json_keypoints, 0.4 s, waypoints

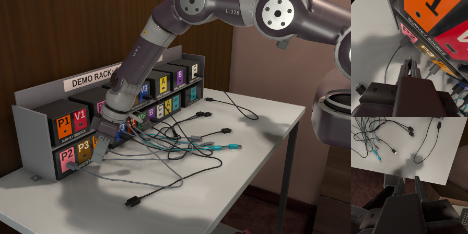R 333 -300 293, 27 11 -96, 35 -94 -1, 29. L 634 278 51, 33 20 -92, 52 -85 0, 10. Base. Camera 42 852 490, 48 -79 -38, -85 -52 1
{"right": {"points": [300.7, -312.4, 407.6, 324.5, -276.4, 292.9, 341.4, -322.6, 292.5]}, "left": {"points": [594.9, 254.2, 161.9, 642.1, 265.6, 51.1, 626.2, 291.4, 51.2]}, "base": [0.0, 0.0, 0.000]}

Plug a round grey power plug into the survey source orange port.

{"right": {"points": [300.8, -311.8, 407.7, 324.4, -276.0, 293.0, 341.4, -322.1, 292.6]}, "left": {"points": [596.8, 297.9, 238.1, 627.3, 295.4, 121.6, 621.5, 315.0, 121.5]}, "base": [-0.1, 0.0, 0.000]}
